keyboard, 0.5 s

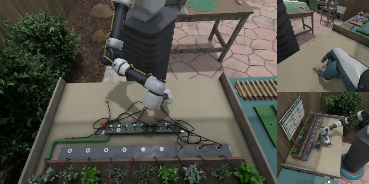R 96 701 441, -17 90 40, 94 3 34, 15, tips 15 25 125, 15 69 125, 6 43 74, -10 40 66, -21 39 59. Base. Camera 758, -4 83 56, 100 4 0

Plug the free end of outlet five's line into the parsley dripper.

> f16 w1 q1 l1 x1
